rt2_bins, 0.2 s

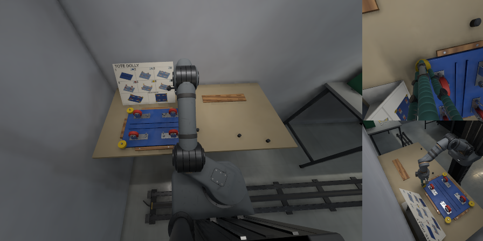R 602 116 53, 0 -1 -100, -87 -50 1, 31. Base. Camera 11 164 735, 56 -4 -83, -6 -100 0

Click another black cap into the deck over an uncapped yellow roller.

0 126 126 149 128 128 128 194 128 128 128
